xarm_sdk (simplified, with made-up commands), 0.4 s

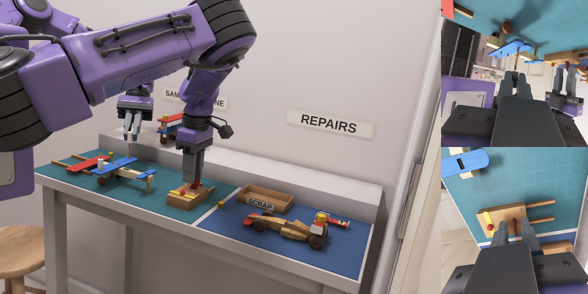R 534 -80 60, 0 0 -100, 95 30 0, 26. L 489 121 118, -55 -61 -57, 74 -68 0, 11. Base. Camera -89 -726 409, 71 64 -29, 69 -72 10
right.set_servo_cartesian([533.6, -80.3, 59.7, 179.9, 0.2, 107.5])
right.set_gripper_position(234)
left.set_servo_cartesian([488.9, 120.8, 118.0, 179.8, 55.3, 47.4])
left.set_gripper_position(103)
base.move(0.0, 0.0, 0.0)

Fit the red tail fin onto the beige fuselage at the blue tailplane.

right.set_servo_cartesian([533.9, -79.9, 45.1, 179.8, 0.2, 107.9])
right.set_gripper_position(0)
left.set_servo_cartesian([487.4, 120.6, 89.6, 179.7, 55.3, 47.3])
left.set_gripper_position(0)
base.move(-0.1, 0.0, 0.0)
